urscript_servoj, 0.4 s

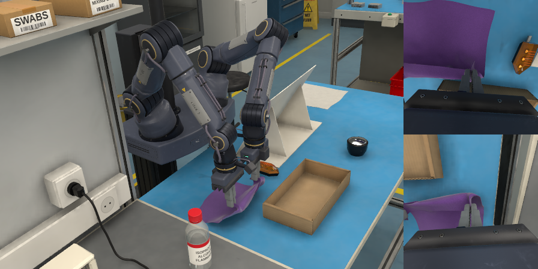R joints 2 41 -10 107 -27 28 8, 458 -263 86, 7 0 -100, 9 -100 0, 3. L joints -20 69 25 83 -52 55 -103, 442 -101 85, 0 0 -100, -9 100 0, 4. Torso joints 587. Base. Camera 1096 -1091 880, -59 66 -47, 78 63 -8
servoj([0.0372, 0.7108, -0.1787, 1.8722, -0.4707, 0.4818, 0.1394]) # right
rq_move(249) # right
servoj([-0.3443, 1.2090, 0.4318, 1.4546, -0.9010, 0.9643, -1.8037]) # left
rq_move(246) # left
set_torso([0.587])
set_base([0.000, 0.000, 0.0000])

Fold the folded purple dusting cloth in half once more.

servoj([0.0380, 0.7956, -0.2241, 1.8983, -0.4988, 0.3507, 0.1694]) # right
rq_move(255) # right
servoj([-0.3378, 1.2745, 0.4068, 1.4692, -0.9632, 0.8966, -1.7510]) # left
rq_move(241) # left
set_base([0.000, 0.000, -0.0001])
